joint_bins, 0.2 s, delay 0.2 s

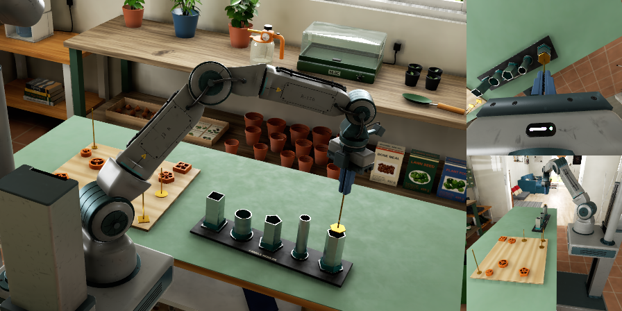R joints 31 40 -40 70 25 78 -43, 413 -480 265, 0 -1 -100, -44 -90 1, 3. Torso joints 522. Base. Camera -868 -679 1047, 81 32 -49, 40 -91 6

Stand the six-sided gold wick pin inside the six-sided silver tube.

128 128 128 131 128 125 128 0 128 128 128 128
